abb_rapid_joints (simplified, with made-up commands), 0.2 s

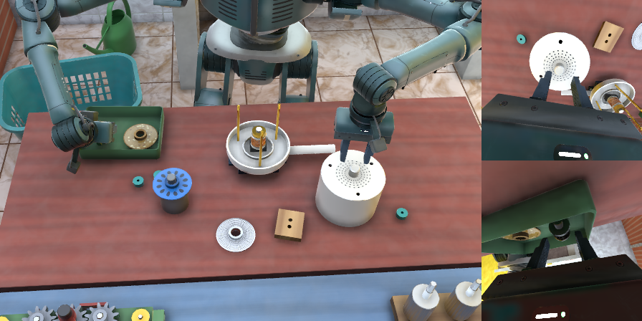R joints 87 58 -111 87 -69 107 -152, 328 -360 47, -72 -1 -69, 1 -100 0, 51. L joints 104 54 -100 106 -82 90 -130, 447 247 166, 0 1 -100, -2 -100 -1, 39. Torso joints 355. Base. Camera 1194 72 1053, -62 -6 -78, -11 99 1
T_ROB_R: MoveAbsJ [86.9,57.6,-111.3,87.4,-68.6,106.8,-151.5], v10, fine, tool0;
T_ROB_R: g_MoveTo 50.6;
T_ROB_L: MoveAbsJ [103.9,53.7,-99.6,105.8,-81.9,89.6,-129.6], v10, fine, tool0;
T_ROB_L: g_MoveTo 38.6;
Set_torso [354.7];
Set_base [0.0,0.0,0.0];

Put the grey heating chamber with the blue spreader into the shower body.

T_ROB_L: MoveAbsJ [103.5,54.2,-99.8,105.1,-82.5,89.4,-130.6], v50, fine, tool0;
